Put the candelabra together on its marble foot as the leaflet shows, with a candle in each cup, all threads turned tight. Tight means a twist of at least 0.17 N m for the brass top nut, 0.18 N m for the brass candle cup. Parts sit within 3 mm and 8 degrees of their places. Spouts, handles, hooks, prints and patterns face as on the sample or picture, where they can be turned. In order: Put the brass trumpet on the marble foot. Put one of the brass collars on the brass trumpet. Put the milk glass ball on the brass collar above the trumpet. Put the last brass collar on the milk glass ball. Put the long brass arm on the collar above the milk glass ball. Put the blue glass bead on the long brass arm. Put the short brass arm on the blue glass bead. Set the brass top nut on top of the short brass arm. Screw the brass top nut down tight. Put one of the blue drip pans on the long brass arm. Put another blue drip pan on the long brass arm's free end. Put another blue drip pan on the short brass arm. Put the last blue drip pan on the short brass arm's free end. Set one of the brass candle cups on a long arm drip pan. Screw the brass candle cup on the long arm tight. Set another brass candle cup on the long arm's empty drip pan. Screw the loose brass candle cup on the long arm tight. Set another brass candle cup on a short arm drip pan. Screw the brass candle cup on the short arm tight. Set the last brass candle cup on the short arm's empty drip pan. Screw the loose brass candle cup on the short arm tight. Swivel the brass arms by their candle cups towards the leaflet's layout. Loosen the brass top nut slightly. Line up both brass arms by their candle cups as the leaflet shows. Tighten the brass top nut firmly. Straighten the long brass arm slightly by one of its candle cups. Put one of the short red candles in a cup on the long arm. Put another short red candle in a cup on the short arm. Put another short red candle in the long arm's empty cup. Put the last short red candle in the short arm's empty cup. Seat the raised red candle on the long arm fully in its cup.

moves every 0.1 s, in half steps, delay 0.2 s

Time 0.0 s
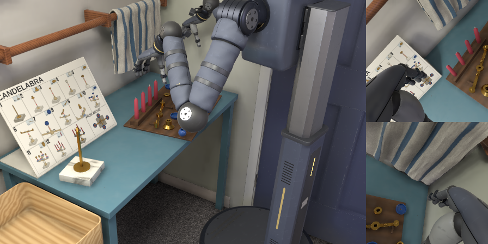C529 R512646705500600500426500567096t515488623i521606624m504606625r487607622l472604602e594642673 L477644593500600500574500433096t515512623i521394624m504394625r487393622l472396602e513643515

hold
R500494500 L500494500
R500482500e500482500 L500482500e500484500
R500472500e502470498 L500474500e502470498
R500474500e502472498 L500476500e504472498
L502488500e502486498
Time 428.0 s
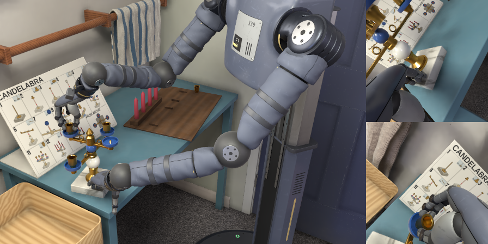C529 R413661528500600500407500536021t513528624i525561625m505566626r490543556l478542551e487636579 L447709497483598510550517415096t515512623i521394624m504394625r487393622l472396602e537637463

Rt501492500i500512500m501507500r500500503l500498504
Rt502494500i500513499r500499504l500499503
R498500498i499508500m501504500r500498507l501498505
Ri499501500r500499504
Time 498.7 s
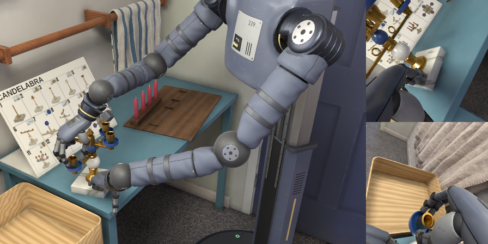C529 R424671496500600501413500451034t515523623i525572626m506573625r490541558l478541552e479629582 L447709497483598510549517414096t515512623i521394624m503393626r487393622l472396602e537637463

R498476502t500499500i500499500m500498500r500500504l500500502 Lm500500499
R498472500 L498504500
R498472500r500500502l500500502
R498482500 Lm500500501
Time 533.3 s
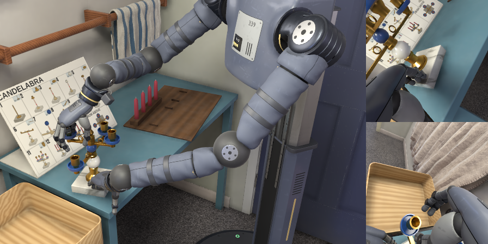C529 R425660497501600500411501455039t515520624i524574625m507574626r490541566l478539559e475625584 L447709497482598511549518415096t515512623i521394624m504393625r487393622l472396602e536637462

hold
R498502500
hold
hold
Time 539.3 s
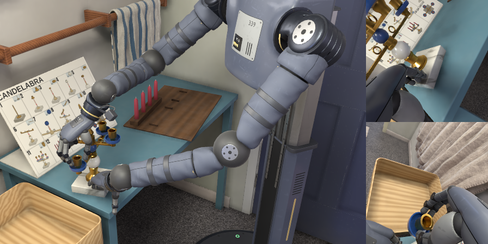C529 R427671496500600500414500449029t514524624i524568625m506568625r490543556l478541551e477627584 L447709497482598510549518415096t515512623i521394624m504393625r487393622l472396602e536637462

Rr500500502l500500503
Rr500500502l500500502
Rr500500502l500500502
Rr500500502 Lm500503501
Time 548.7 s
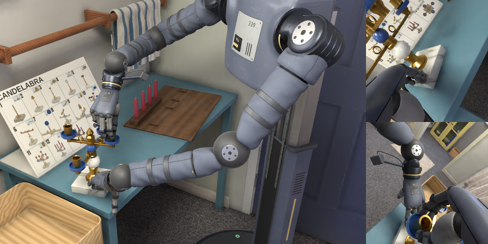C529 R449661519501600500475500403023t514524625i524563625m506562625r490542556l478542551e478615618 L447709497483598510549517415096t515512623i521394624m504393625r487393622l472396602e536637462

R500498502r500499504l500499503
R500492502t501498500i500505500r500498507l500498505
R498484500i500502500r500500504l500499503
R498478500t500501500r500500504
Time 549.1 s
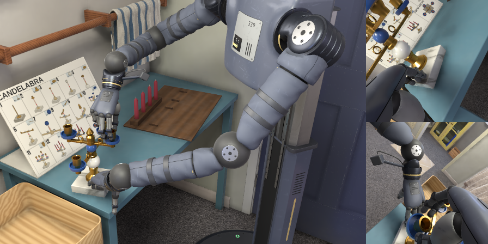C529 R449661519501600500475500403038t514519624i524571625m506572625r490542559l478541553e478615618 L447709497483598510549517415096t515512623i521394624m504393625r487393622l472396602e537637462

R498472500t500501500i500501500r500500502l500500502 Lm500503501
R500472500r500500502
R500482500r500500502
Rl501500501
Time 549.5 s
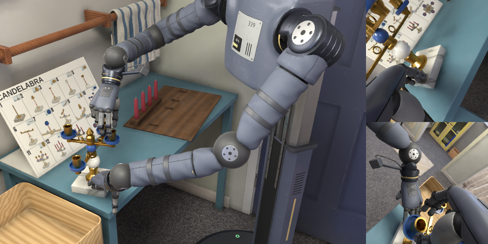C529 R449656519501600500475500403039t515519624i524573625m506574625r490541564l478540557e477614618 L447709497483598510549517415096t515512623i521394624m504393625r487393622l472396602e537637462

R498500500r500499501l501500501
hold
R498500500500498500500t500503500i500498500m500498500l500499501
R494500502500492500500t500506499i499498500m500497499
R486500503500484500500t500502500m500498500
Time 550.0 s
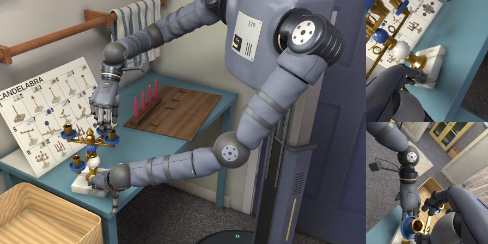C529 R449654519501600500475500403039t515519624i524574625m506574625r490540566l479540559e476613618 L447709497483598510549517415096t515512623i521394624m504393625r487393622l472396602e537637462

R473498506500472500500t500506499i499497500m500497499r500500499l501500499
R465494507500460500500t500499500i500501500m500501500r499500500l501500500 Lm501503501
R455494509500448500500i501500500m500501500r500500501
R449496510500442500500t500497501m500501501r500500501
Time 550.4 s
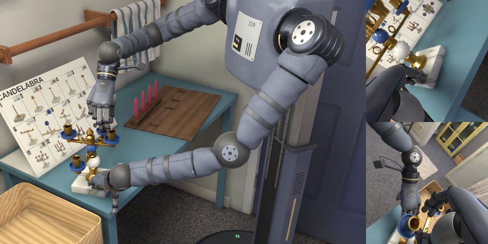C529 R446653520500600500488500401032t515524624i523571625m506571625r490540566l479539559e475611618 L447709497483598510549517415096t515512623i521394624m504393625r487393622l472396602e537637462

R451500508500446502500
R457506507500454502500
R467512505500468500500
R478516504500482500500
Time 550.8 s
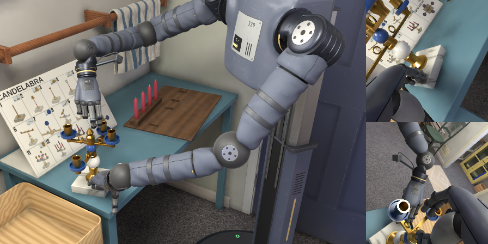C529 R436652522500600500528500404034t515522624i524571625m506571625r490540566l479539560e469609610 L447709497483598510549517415096t515512623i521394624m504393625r487393622l472396602e537637462

R488512503500492502500
hold
hold
hold
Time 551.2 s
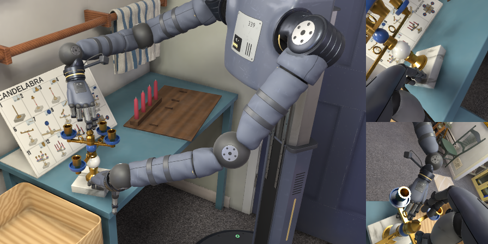C529 R431655523500600500543500410034t515522625i524571625m506571625r490540566l479539560e467609604 L447709497483598510549517415096t515512623i521394624m504393625r487393622l472396602e537637462

Lm500504501
hold
R502500500
hold
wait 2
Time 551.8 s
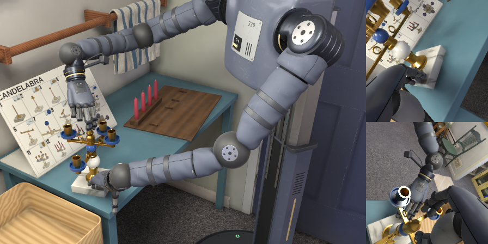C529 R431655523499600500543500410034t515522625i524571625m506571625r490540566l479539560e467609604 L447709497483598510549517415096t515512623i521394624m504394625r487393622l472396602e537637462

R498514500500500498500
R498526500
R498534500
R498536500
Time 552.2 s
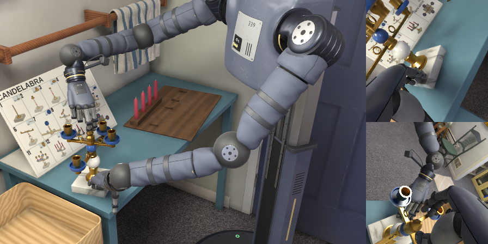C529 R431657523500600500543500410034t515522625i524571625m506571625r490540566l479539560e467609604 L447709497483598510549517415096t515512623i521394624m504394625r487393622l472396602e537637462

R500532500
R500526500
R500524500
R500522500
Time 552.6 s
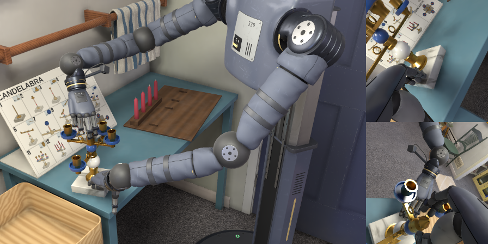C529 R431663523500600500543500410034t515522625i524571625m506571625r490540566l479539560e468612602 L447709497483598510549517415096t515512623i521394624m504394625r487393622l472396602e537637462

R498514500
R498504500
hold
hold
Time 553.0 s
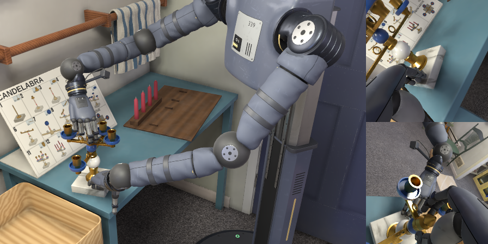C529 R431668523500600500543500410034t515522625i524571625m506571625r490540566l479539560e469613601 L447709497483598510549517415096t515512623i521394624m504394625r487393622l472396602e537637462

R498500500500498500500t500505500i500497500m500496500
Rt500506500i500496500m500495500
R500500500500498500500t500506500i500496500m500495500
R500500500500498500500t500505500i500496500m500495500
Rt500500499i500496500m500495500
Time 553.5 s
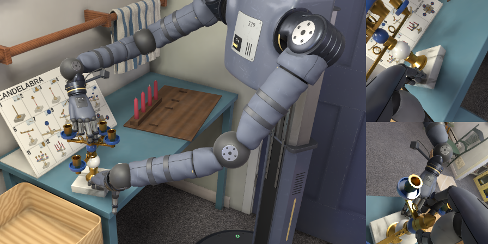C529 R431667523500600500544500410028t515526625i524569625m506568625r490540566l479539560e469613601 L447709497483598510549517415096t515512623i521394624m504394625r487393622l472396602e537637462

Rt500499500i500496501m500494500 Lm501503501
R500500500500502500500i500496500m500500499
Ri499494500
Ri499493499
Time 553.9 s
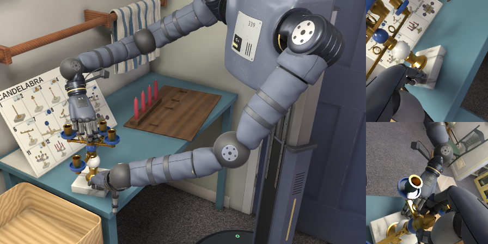C529 R431667523500600500545500411023t515526624i524564626m506564626r490540566l479539560e469613601 L447709497483598510549517415096t515512623i521394624m504394625r487393622l472396602e537637462

R498502500500504500500t501509498i499496499m500494499r500500499
R498502500500522500500t501516496i499493497m500491498r500500497l500500498
R498500502500544500500t502523493i498490496m500489496l501500497
R498500502500554500500i498489496m499489496r500500497e515498541 Lm500504501
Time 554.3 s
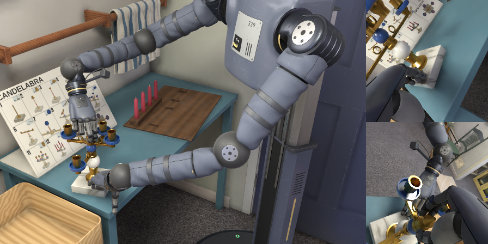C529 R431667523500600500544500410022t515526625i524562626m506564625r490540566l479539560e469614602 L447709497483598510549517415096t515512623i521394624m504393625r487393622l472396602e537637462

R496500502500550500500m499488495r500500497l501501497
R496500500500532500500t507521494r500500497
Rt508520494r500500497l500500498
Rt509520494r500500497l500500498
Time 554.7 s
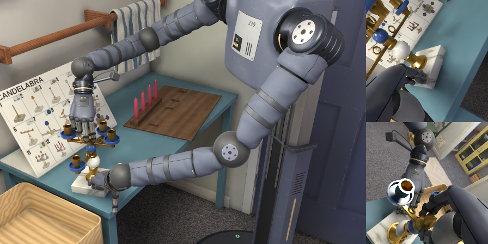C529 R431668523500600500509500400017t511529624i525560625m506563626r490540563l479539556e472614610 L447709497483598510549517415096t515512623i521394624m504393625r487393622l472396602e537637462

hold
R496500500500502500500t509520493r500501497l500501498
R496500500500514500500
R496500500500526500500
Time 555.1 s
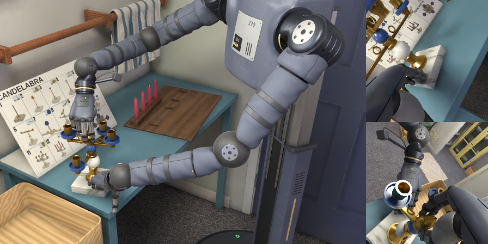C529 R431667523500600500504500400017t511529624i525560625m506563625r490540559l479539553e473614610 L447709497483598510549517415096t515512623i521394624m504394625r487393622l472396602e537637462

R496500500500532500500t510521493r500501499l500501499
R496498500500530500500
R496498500500520502500
Rm500488494r499501499l500501499
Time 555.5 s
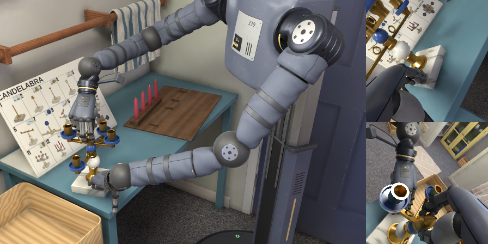C529 R431668523501600500488500401017t512529624i525560625m506563625r490541557l479540552e474614613 L447709497483598510549517415096t515512623i521394624m504394625r487393622l472396602e537637462

Lm501504500
hold
R498498500502502500500t511521493r500501500
R498500500502512500500
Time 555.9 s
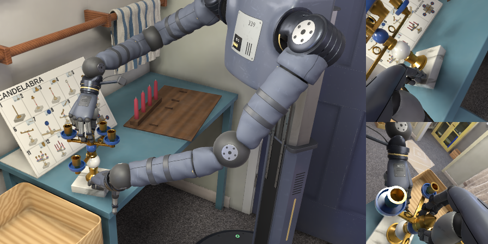C529 R431668523500600499480499402017t512529624i525560625m506562625r490542556l478542551e475614614 L447709497483598510549517415096t515512623i521394624m504394625r487393622l472396602e537637462

R498500500500524500500 Li501500500m501504501
R498498502500530500500 Lm501504502
R498498502500530500500
R498498500500518500500
